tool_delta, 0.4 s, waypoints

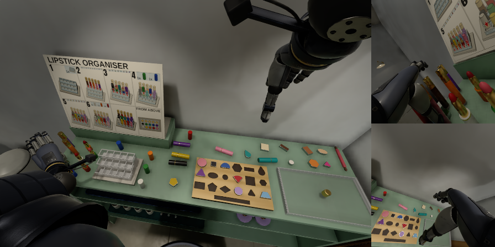R 173 228 272, 0 100 0, 41 0 91, 96, tips 15 -12 123, 21 106 124, 4 106 125, -13 107 122, -28 104 102. L -507 578 359, -47 74 49, 52 68 -52, 96, tips 13 37 107, 21 -130 107, 4 -130 109, -12 -131 104, -31 -125 83. Base. Camera 643, 0 75 66, 100 0 0

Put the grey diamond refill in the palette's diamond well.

R501500499 L484507501494500500500t498501497i500500499m500500500r500500500l500500500 B500500499
